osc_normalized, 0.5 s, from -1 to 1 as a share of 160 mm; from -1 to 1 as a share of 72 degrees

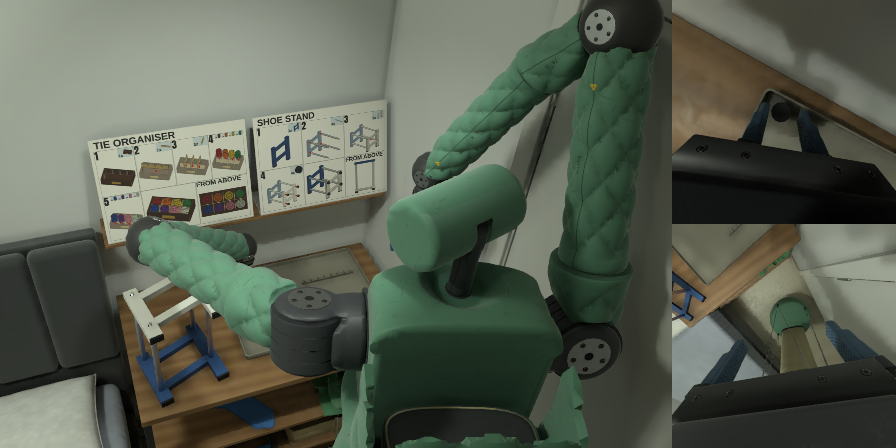R 444 -15 581, 0 0 -100, 0 -100 0, 110. L 884 478 44, 36 25 -90, 57 -82 0, 40. Base. Camera -689 285 1579, 77 -7 -64, -3 -100 7

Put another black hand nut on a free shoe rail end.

[0.000, 0.000, 0.000, 0.000, 0.000, 0.000, -1.00, -0.004, -0.001, -0.135, 0.000, 0.000, 0.000, 0.28, 0.000, 0.000, 0.000]
